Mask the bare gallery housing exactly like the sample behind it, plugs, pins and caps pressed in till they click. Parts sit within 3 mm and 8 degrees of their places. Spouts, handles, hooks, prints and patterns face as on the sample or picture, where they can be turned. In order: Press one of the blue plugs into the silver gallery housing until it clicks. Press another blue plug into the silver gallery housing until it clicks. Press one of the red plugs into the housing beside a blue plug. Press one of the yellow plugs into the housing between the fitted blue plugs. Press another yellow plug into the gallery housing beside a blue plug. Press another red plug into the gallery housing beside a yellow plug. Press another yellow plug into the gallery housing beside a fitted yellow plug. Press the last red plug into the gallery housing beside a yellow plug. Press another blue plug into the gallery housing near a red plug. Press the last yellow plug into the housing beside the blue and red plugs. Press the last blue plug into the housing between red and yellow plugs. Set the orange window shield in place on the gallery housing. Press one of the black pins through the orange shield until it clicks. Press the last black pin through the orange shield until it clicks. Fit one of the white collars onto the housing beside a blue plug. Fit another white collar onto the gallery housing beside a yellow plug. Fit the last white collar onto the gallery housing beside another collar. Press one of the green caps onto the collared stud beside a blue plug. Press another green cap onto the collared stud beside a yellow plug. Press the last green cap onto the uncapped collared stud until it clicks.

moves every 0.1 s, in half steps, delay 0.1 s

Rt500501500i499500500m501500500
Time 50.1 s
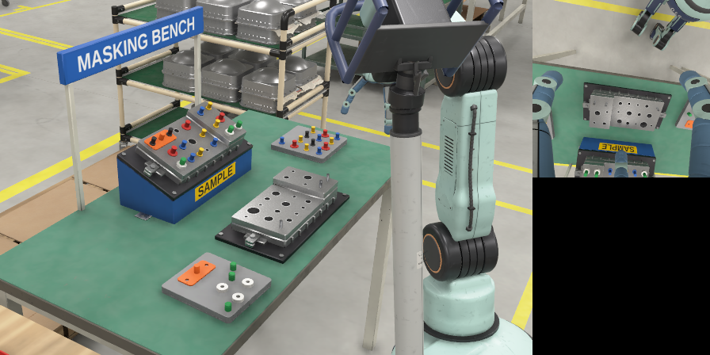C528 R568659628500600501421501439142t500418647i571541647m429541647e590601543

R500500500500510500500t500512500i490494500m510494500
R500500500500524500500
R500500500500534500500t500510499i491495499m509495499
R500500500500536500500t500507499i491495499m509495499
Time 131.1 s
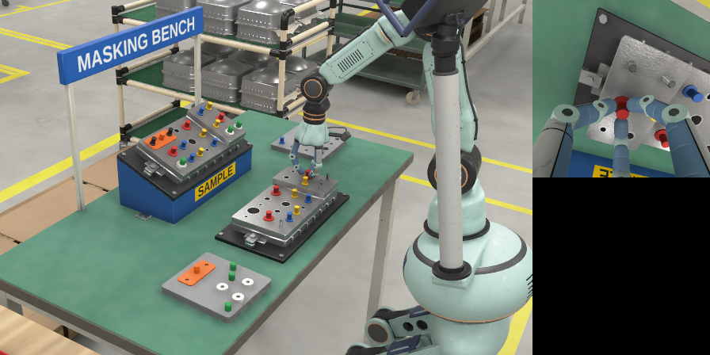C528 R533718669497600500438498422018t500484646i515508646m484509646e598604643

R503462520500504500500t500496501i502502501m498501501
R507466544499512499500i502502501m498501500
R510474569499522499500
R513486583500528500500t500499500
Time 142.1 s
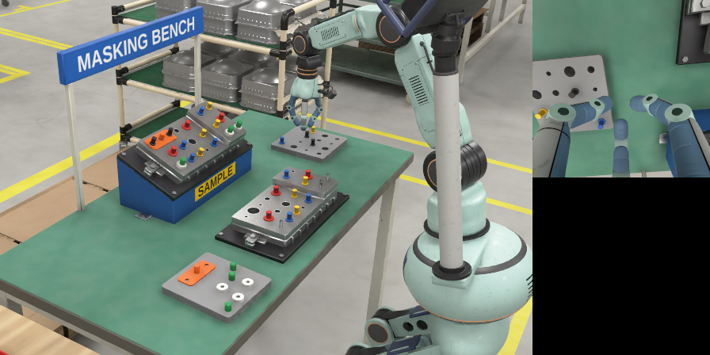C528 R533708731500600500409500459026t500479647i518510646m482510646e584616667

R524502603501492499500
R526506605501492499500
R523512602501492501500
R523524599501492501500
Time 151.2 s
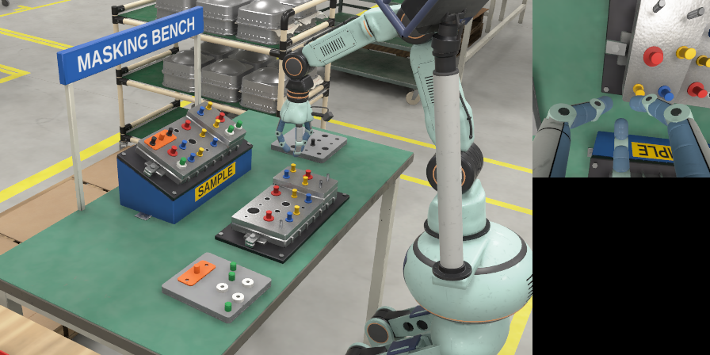C528 R523709690500600500420500440026t500479647i518510647m482510647e589608649

R502498600500512500500
R502500600500512500500
R499500600500512500500
R496500600503512500500
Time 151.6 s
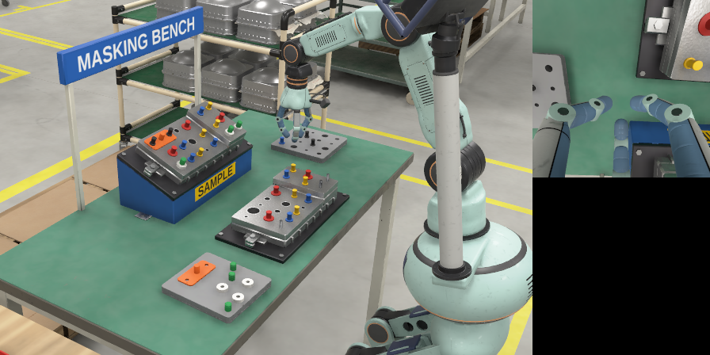C528 R524709710500600499416499446026t500479647i518510647m482511647e585611656

R493500600503514500500
R490500600501514499500
R486502599500514500500
R483504599501512501500
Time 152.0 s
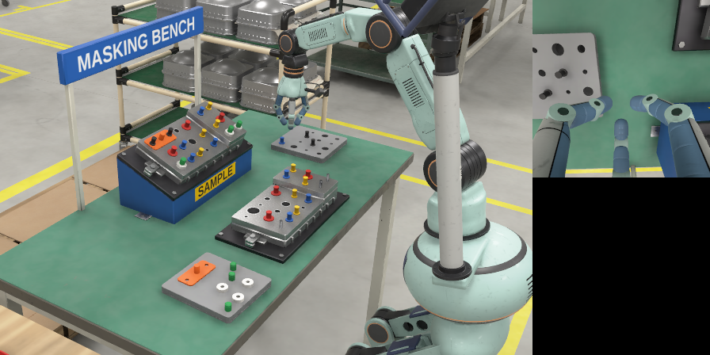C528 R522709735500600499410500456026t500479647i518510647m482511647e577623672

R485516586503510500500
R486534571503510500500
R487550552501510501500
R493562533501508501500
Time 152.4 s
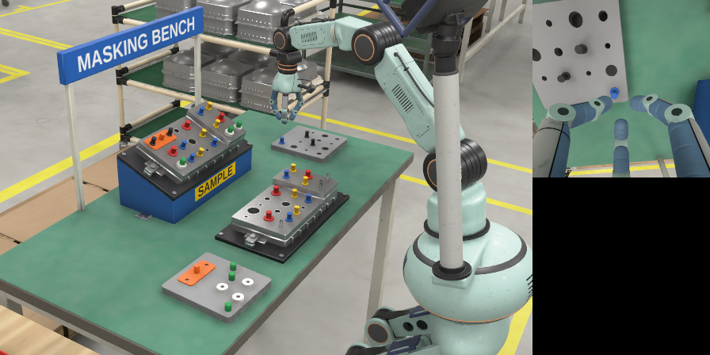C528 R519714750500600500407500463026t500479647i518510647m482511647e572632682

R497558517
R499544507500504500500
R500526500
R500510500
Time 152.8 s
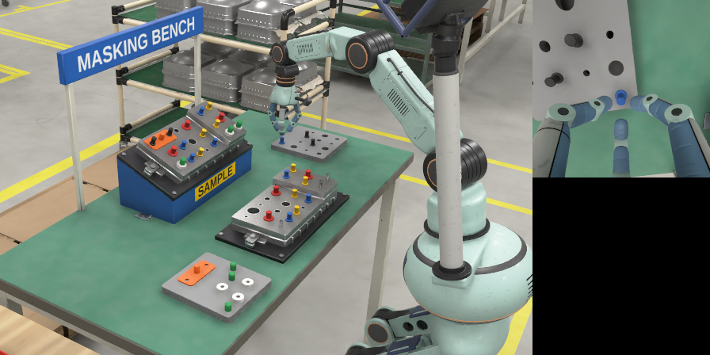C528 R519725753500600499406500466026t500479647i518510647m482511647e569640687

hold
hold
R499514501
R500528503t500506500i495497500m505497500
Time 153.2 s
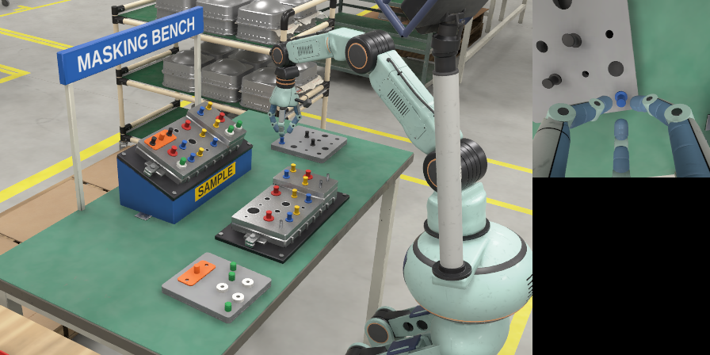C528 R518726753500600500406500466026t500479647i518510647m482511647e569640687

R500534503
R499532501t500506500i495497500m505497500
R500520500t500506500i495497500m505497500
R500506500t500506500i495497500m505497500
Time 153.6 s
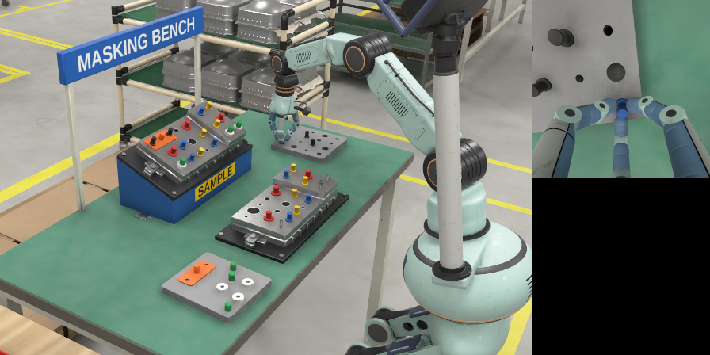C528 R518733754500600499406500466014t500486647i513508647m487508647e568642689

Rt500506500i495497500m505497500
Rt500502498i497498498m503498498
Rt500505496i493496495m507496495
R500498500t500508495i489494493m511494493
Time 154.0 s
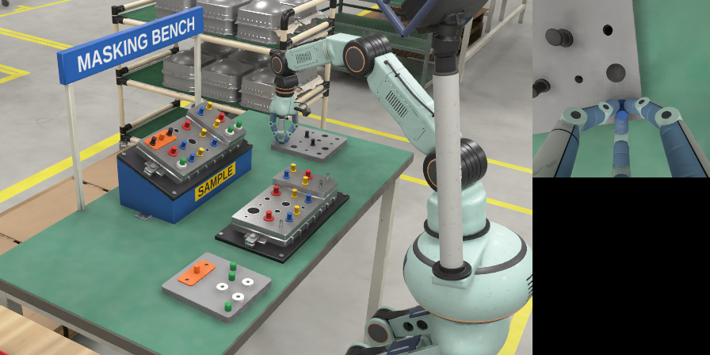C528 R518733754500600500406500466009t500488647i511506648m489507647e568642689

R500486500t500509495i488494493m511493493
R500470500
R501446499500498500500t500508496
R500422494
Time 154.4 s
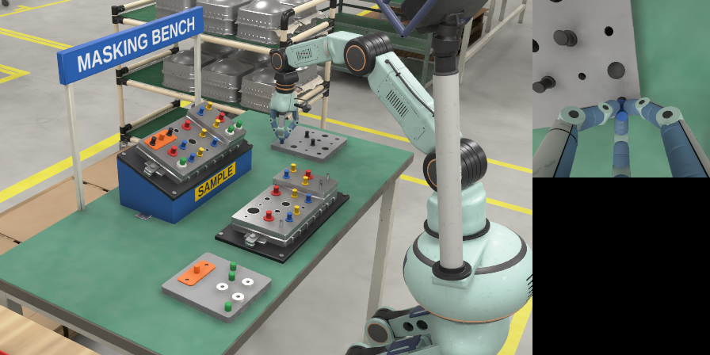C528 R518728754500600500406500466007t500489646i510506646m489506646e569641688

R503410483500496500500m511494494
R506406469500494500500
R508422452500494500500
R513448436500494500500
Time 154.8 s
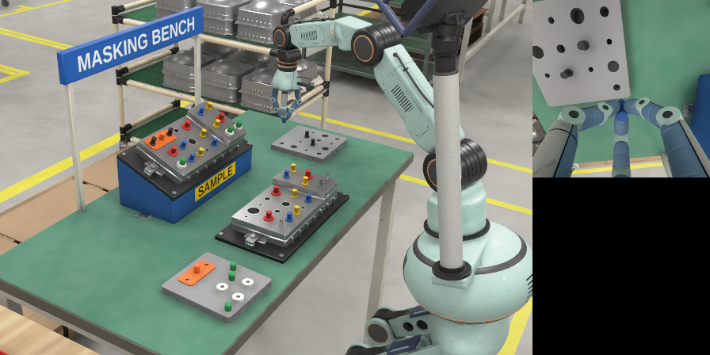C528 R519709749499600500407500463007t500489646i510506646m490506646e572633683

R514472418500494500500
R512492402499494499500
R507500394499492499500
R502500393499492499500
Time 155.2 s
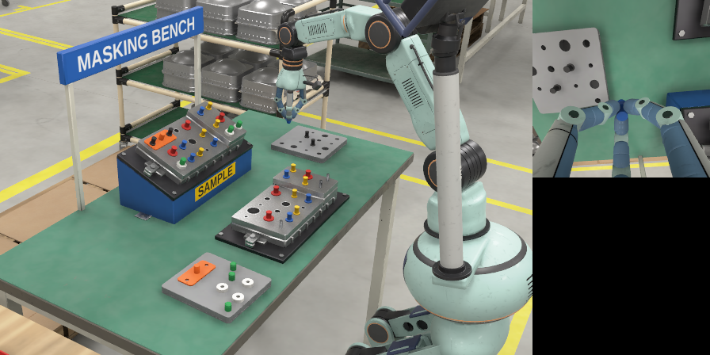C528 R522704727499600501409500458007t500489646i510506646m490506646e580617666

R500500393499492499500
R495500394499490499500
R491500393500490500500
R491500393500492500500
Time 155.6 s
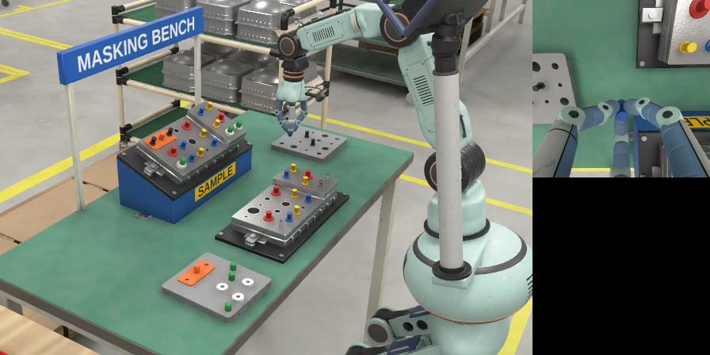C528 R521704706500600501412500452007t500489646i510506646m490506646e584612656

R490500391497492500500
R485500393497492500500
R485500393499492499500
R485500393499490499500
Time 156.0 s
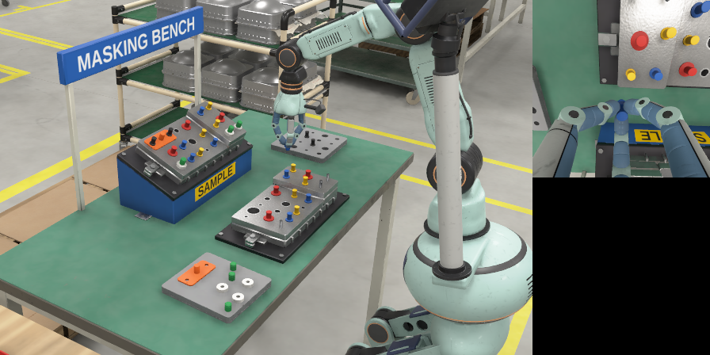C528 R518704679500600501416501446007t500489646i510506646m490506646e590606646

R484500394497490500500
R483500395499492501500
R484504397499494501500
R485508395497492500500
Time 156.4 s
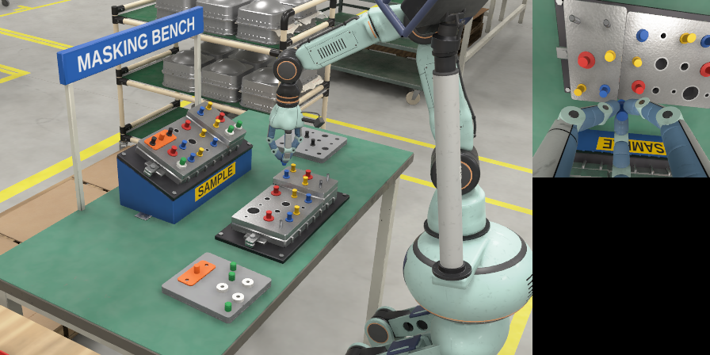C528 R515704658500600501419500441007t500489646i510506646m490506646e592605643

R485518395499492499500
R484530402499494499500
R486546421497496500500
R490558442499496501500
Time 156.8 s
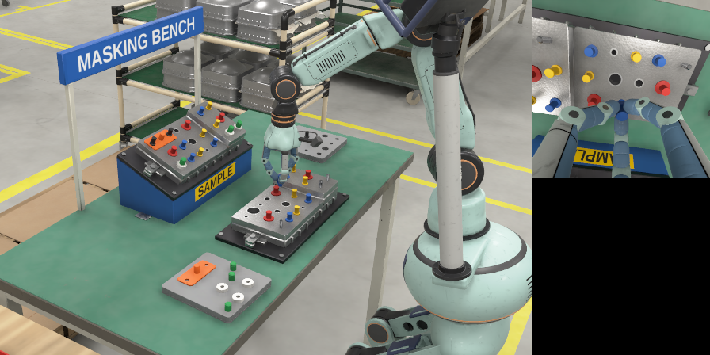C528 R511711634500600501422501437007t500489646i510506646m490506646e587607639

R494552469499496501500
R497536489
R500518497
hold
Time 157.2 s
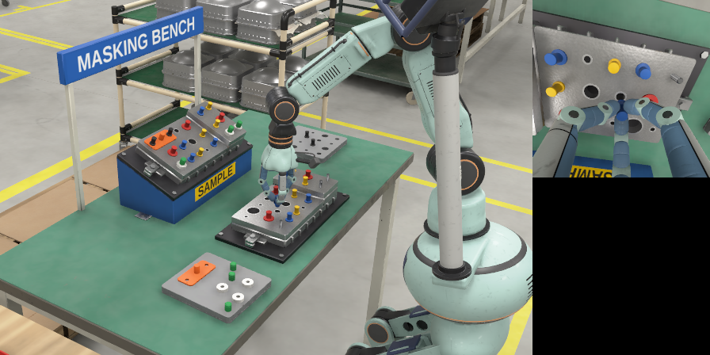C528 R510719630500600500423500436007t500489646i510506646m490506646e582609638

hold
hold
R501504504499500501500t500512494i483491489m516490490
R503508506496500501500t500515492i479488486m520487486
R501508504t500516491i479488485
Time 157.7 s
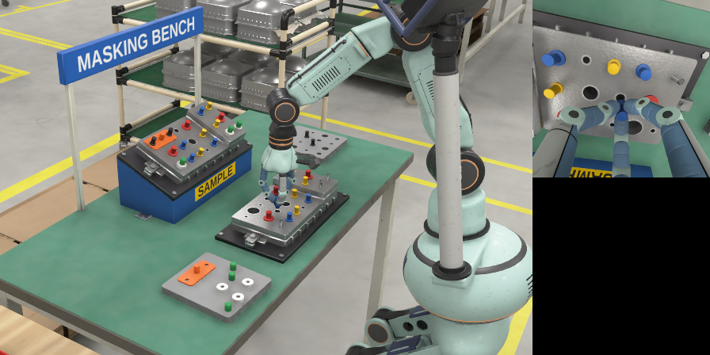C528 R510720630499600500423499436007t500490646i510506646m490506646e582609638

R499508501
R500514500
R500520500
R500522500
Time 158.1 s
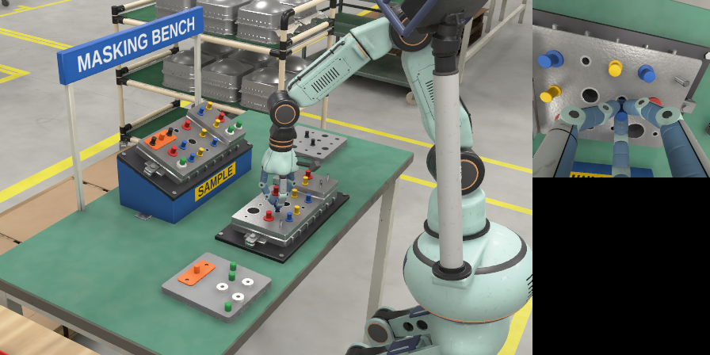C528 R511723631499600498423498436006t500490646i510505646m490506646e581609638

R500524500
R501528501
R501532501
hold
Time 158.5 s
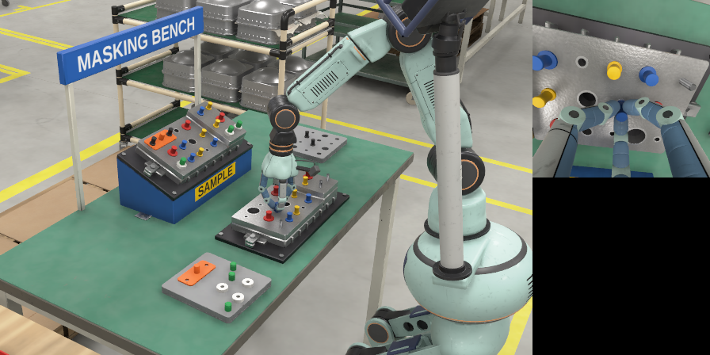C528 R510725631499600498423498436006t500490646i510505645m490506646e580610638

hold
R501516501
R501510501
R501502501
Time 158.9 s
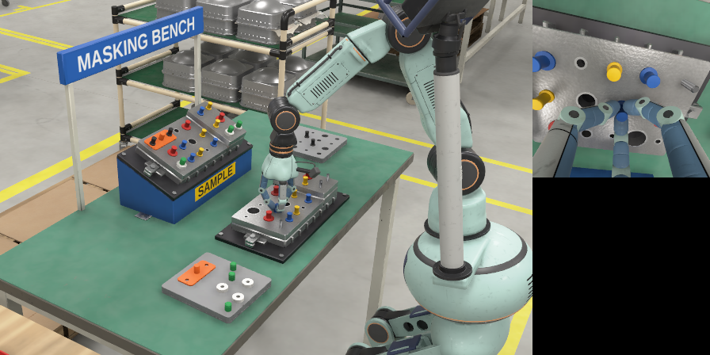C528 R510726630498600498423498436006t500490646i510505645m490505645e579610638

R501496501
R500496500
Rm521488486
hold
hold
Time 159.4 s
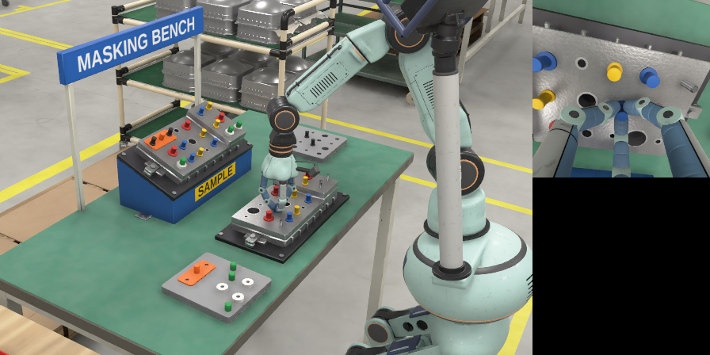C528 R510725630499600498423498436007t500489646i511506646m490506646e580610638

R500498500t500508496i489494494m511493494
R500500500t500501500i499500500m500499500
Rt500498500i502501500m498501500
R500500500t500496500i503502500m497502500
R500490500t500494499i505503499m495503499
R500476500t500494500i505503500m495503500
R497466494i503502500m497502500
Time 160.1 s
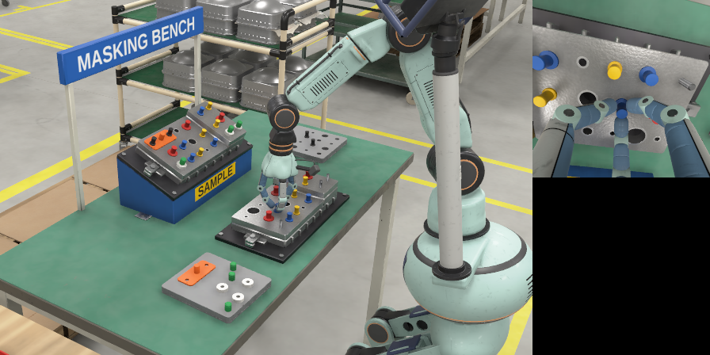C528 R510722630499600498423498436019t500483646i515509646m485509646e581609638

R489464486500498500500t500496501i503502501m497501501
R474468466500494500500
R460476446500492500500
R447484431501488499500m499501500
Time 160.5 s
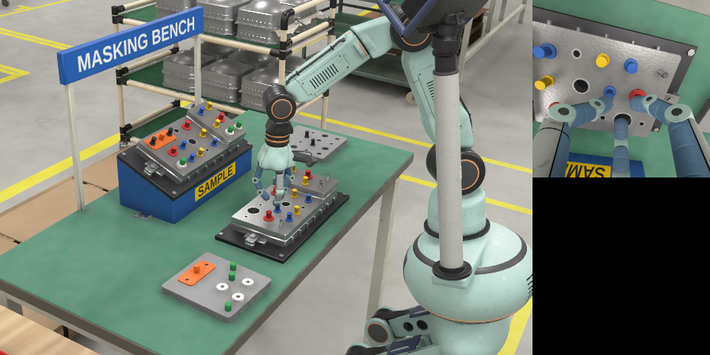C528 R506716625499600499425498433025t500480647i518510646m482510647e582609637

R440492424501484499500
R437496418500482500500
R439498420499482501500
R440500421499480501500
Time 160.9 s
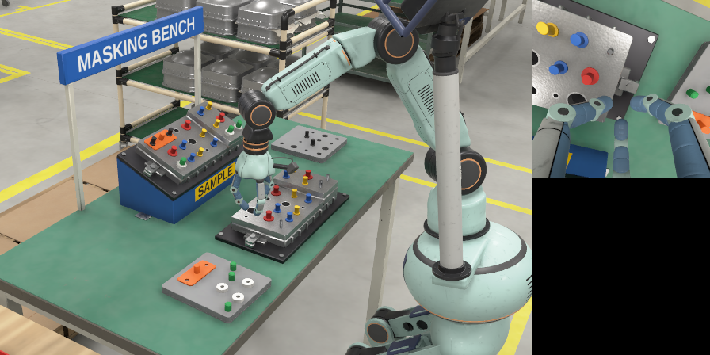C528 R493714608500600499434500425026t500479647i518511647m482511647e571614631

R439502420500480500500
R439504420501482501500
R439506420500480503500
R439512420499482501500
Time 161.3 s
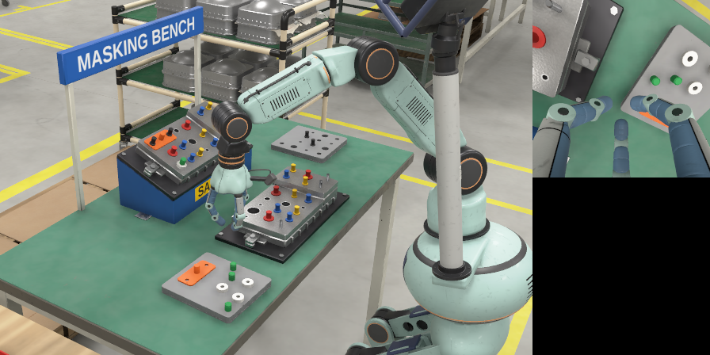C528 R480714590500600500446500416026t500479647i518511647m482511647e558624621

R440518424500484500500
R450530437500486500500
R462538451499490501500
R476536470499492501500
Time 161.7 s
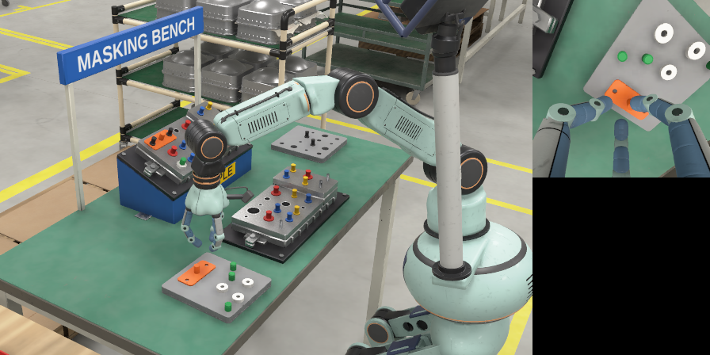C528 R467721574501600501457501410026t500479647i518511647m482511647e545643608

R490528487
R497514497
R500504500
hold
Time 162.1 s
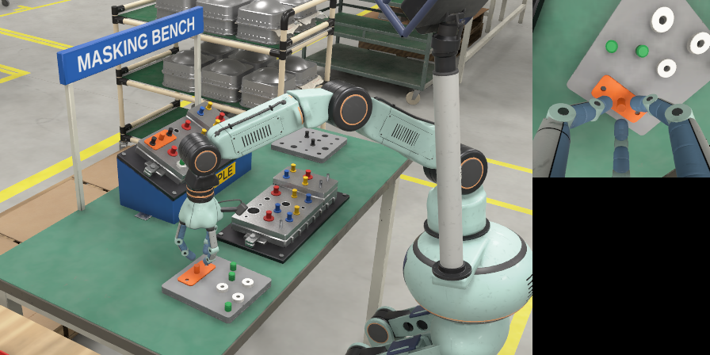C528 R466724572500600500458500409026t500479647i518511647m482511647e544646606

hold
R494506500
R490512501
R487522501
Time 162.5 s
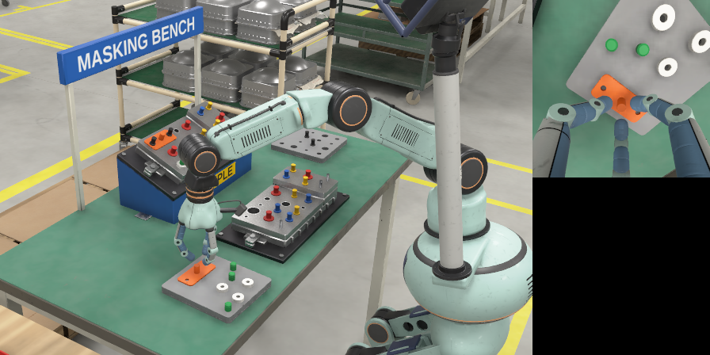C528 R465725572500600500458500409026t500479647i518511647m482511647e543647606

R489530500t500506500i496497500m504498500
R493530499
R497520500t500506500i495497500m504498500
R499510501t500506500i495498500m504497500
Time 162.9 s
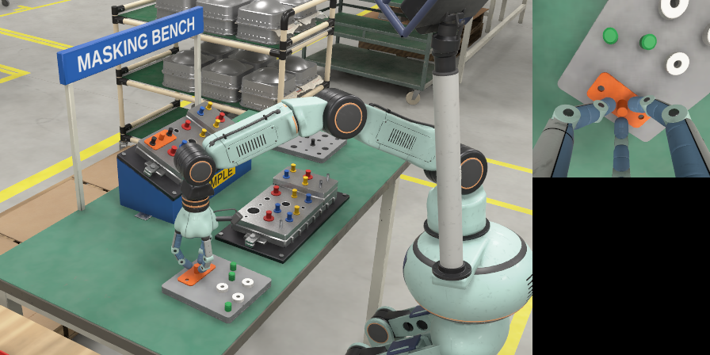C528 R463731572500600500458500409018t500484647i515508647m485509647e541651606

Rt500506500i495498500m504497500
Rt500506500i495497500m504497500
Rt500502499i498498499m502499499
Rt500505497i494496496m507496496
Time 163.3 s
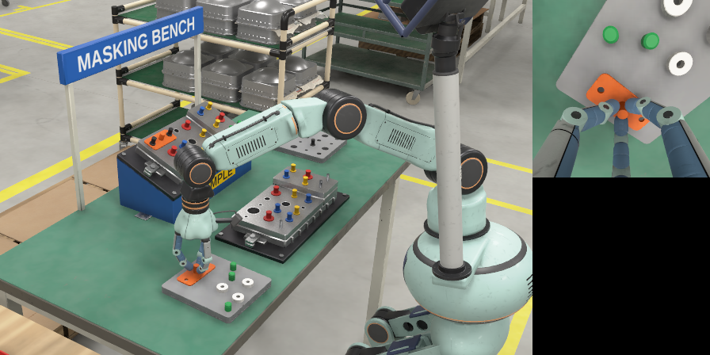C528 R463732573500600500458500409011t500489648i512507648m487507648e541651606

R500500500t500508495i490494493m511494493
R500488500t500509495i488493493m512494493
R501472501m511494494
R504452507i489494494
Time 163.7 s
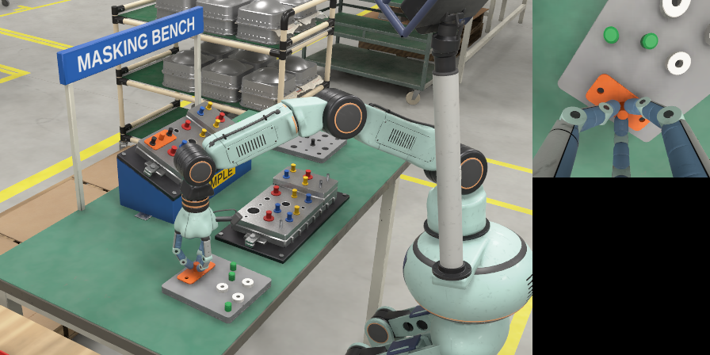C528 R463729573500600500458500409009t500490646i511506646m488507646e541650606

R510438518
R523436540500498500500
R534442562
R543458579
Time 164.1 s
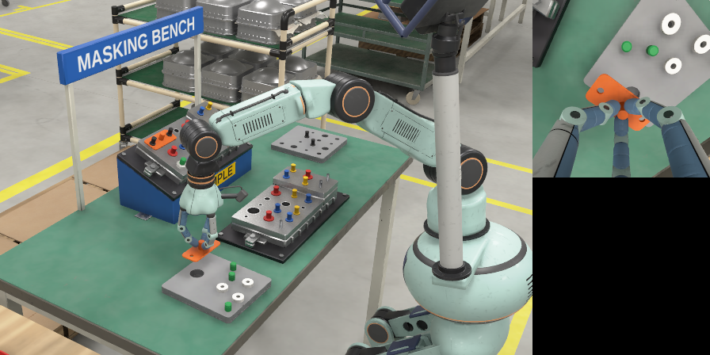C528 R468716581500600500459500409009t500490646i511506646m488507646e547638612

R548474585500498500500
R548486588
R548494588
R548498588501498499500
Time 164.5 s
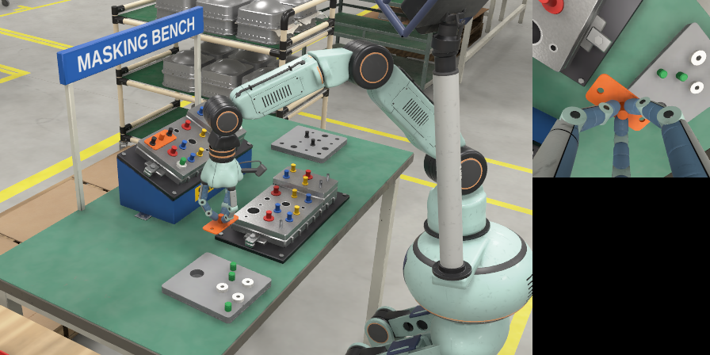C528 R477712598499600500460499408009t500490646i511506646m488507646e556627621

R548500590
R550506592501498499500
R548510588
R541516575
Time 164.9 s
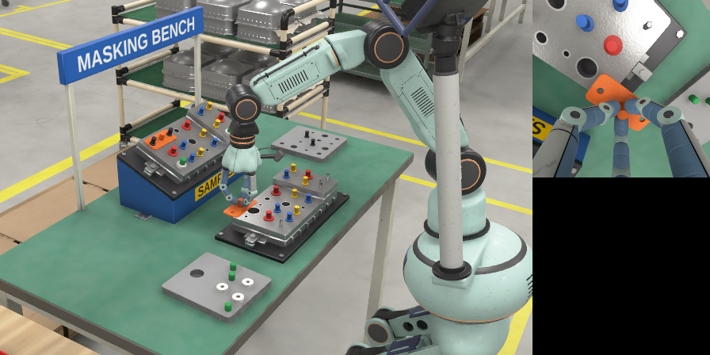C528 R488713618500600500461500408009t500490646i511506646m488507646e566618631

R533524561
R521526538500498500500
R510524518
R504514507
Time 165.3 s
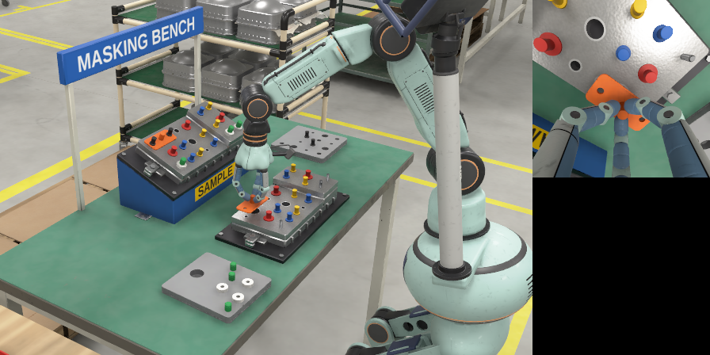C528 R495718629499600500462500407009t500490646i511506646m488507646e571614636

hold
hold
R499500499
hold
hold
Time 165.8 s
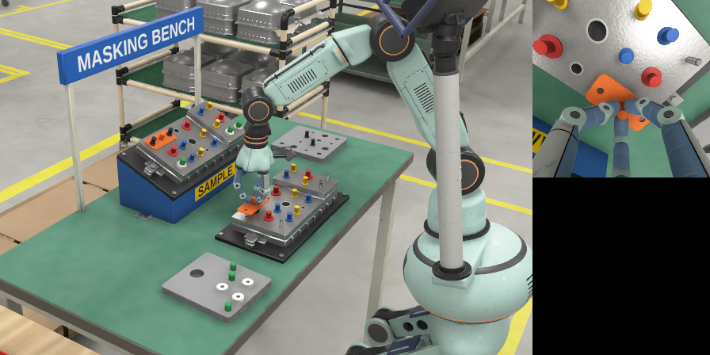C528 R495719630500600500462500407009t500490646i511506646m488507646e571615637

R500504503t500510494i485493491m514493492
R501508507t500511494i484493491m514492492
R501508504
R501508501i485492491m515492491
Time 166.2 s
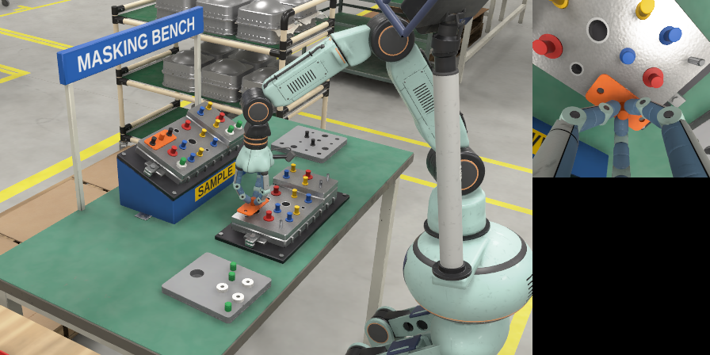C528 R495720631500600500462500407008t500490646i511507646m488507646e571615637

R500510500
R500512500
R500512500
R500510500
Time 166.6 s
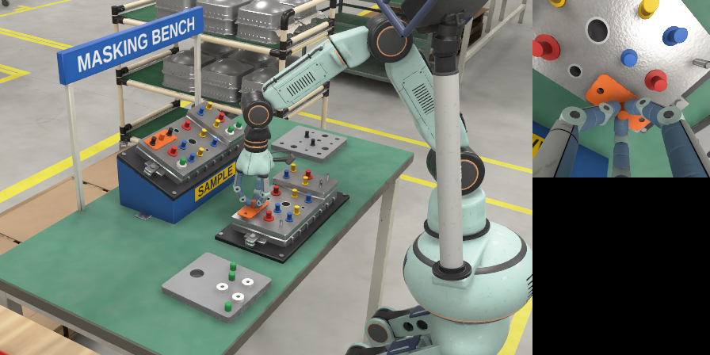C528 R495722631500600500462500407008t500490646i511507646m488507646e570615637

R500506500
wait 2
Rt500505497i492496496m508496496
R500502500t500501500i499500500m501500500
Rt500498500i502501500m498501500
Rt500496500i503502500m497502500
Rt500492500i505503500m495503500
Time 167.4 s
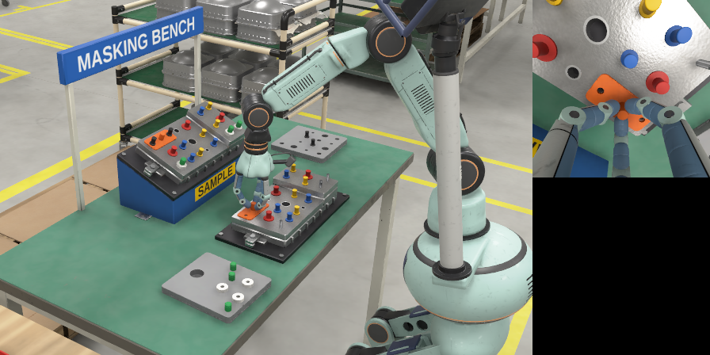C528 R495724631500600500462500407011t500489647i512507647m487508647e569616637

Rt500493500i505503500m495503500
Ri502501500m499501500
hold
hold
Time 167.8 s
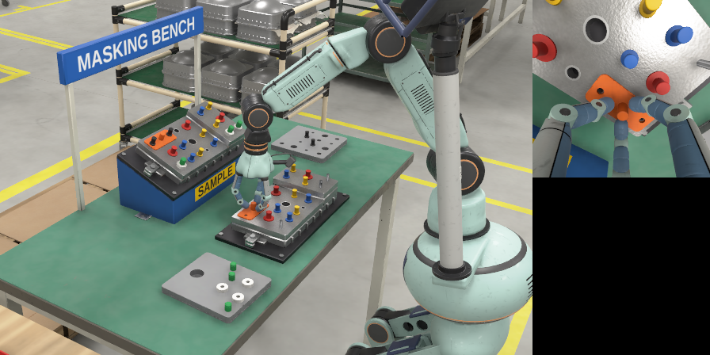C528 R495724631500600500462500407023t500481646i517510646m483510646e569616637

hold
R500494500
R500480500
R501464504
R504450513500502500500
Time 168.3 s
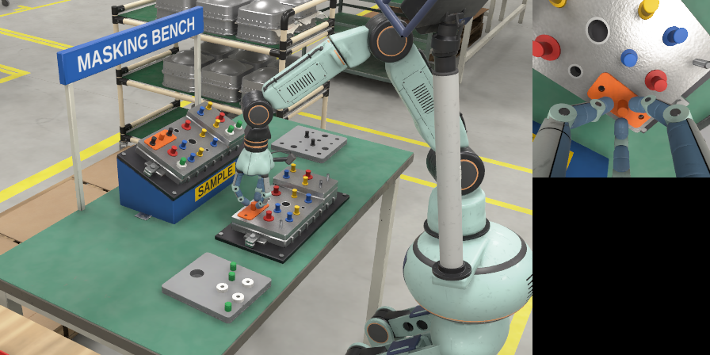C528 R495721631500600500462500407022t500481646i516510646m484510646e570615637

R511448534500506500500t500498500i502501500m498501500
R523454559500508500500
R531466579500510500500
R536478589501514499500
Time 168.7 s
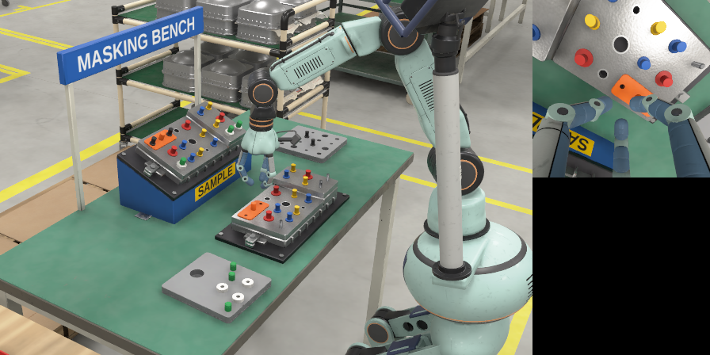C528 R499710640499600500458500409025t500479646i518510646m482511646e577611639

R537488596501516499500
R539494597500516500500
R539498597500518500500
R539500597501518499500
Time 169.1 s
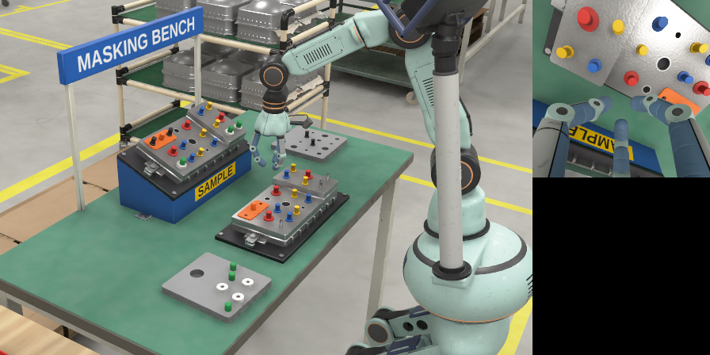C528 R507708662499600500447499415026t500479646i518511646m482511646e584609644

R537500596501518499500
R537500596501520499500
R537500596501520499500
R537500596501518499500
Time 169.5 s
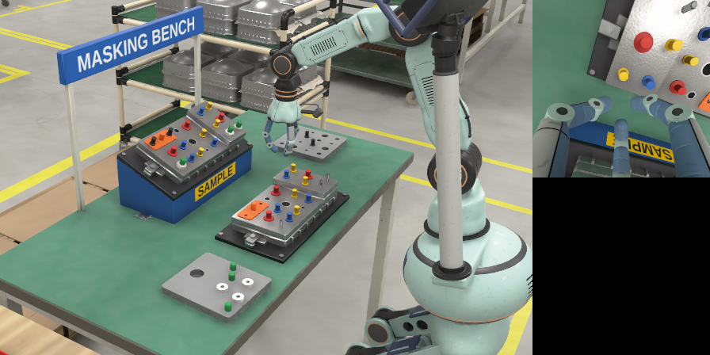C528 R517708686500600500434499425026t500479646i518511646m482511646e587609649

R537500596501520499500
R537500596503520500500
R537500596503520500500
R537500596500520500500
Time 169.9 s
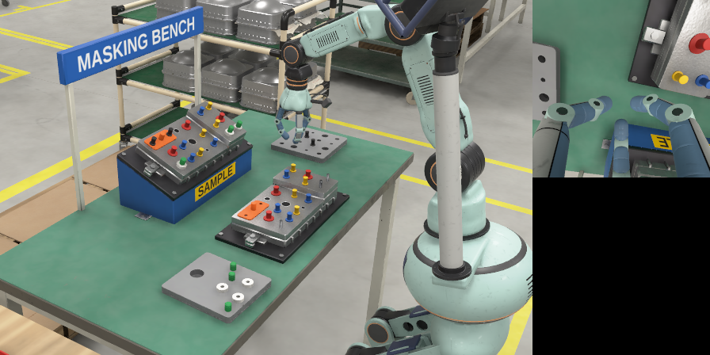C528 R525708705500600500425500434026t500479646i518511646m482511646e586610654

R537500596500518500500
R537500596501518499500
R537504596501518499500
R536510595501516499500
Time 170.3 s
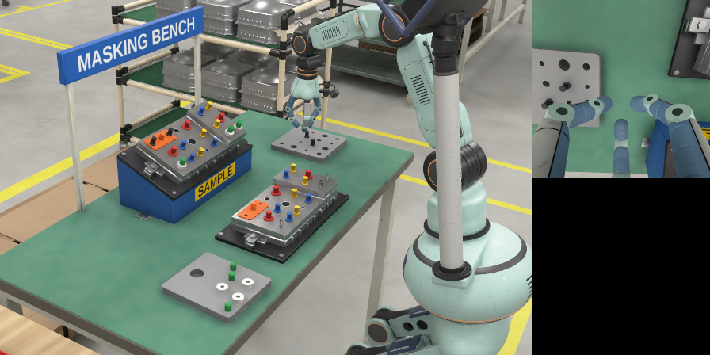C528 R533708726500600499416500446026t500479646i518511646m482511646e585613663

R536522595503516500500
R534536588503516500500
R530550575500514500500
R520562551500510500500
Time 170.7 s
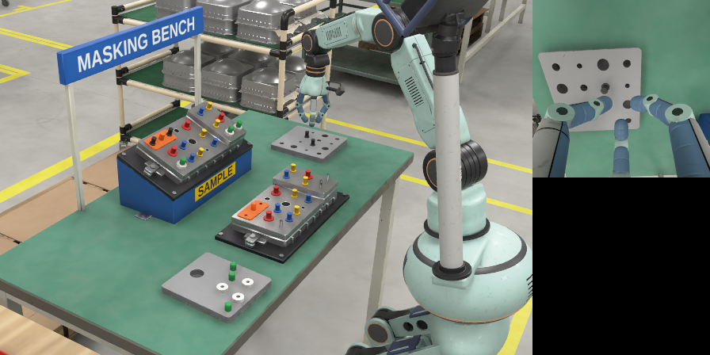C528 R541714746500600500410500457026t500479646i518511646m482511646e583620675

R511558528503508500500
R504542510503506500500
R501526501
hold
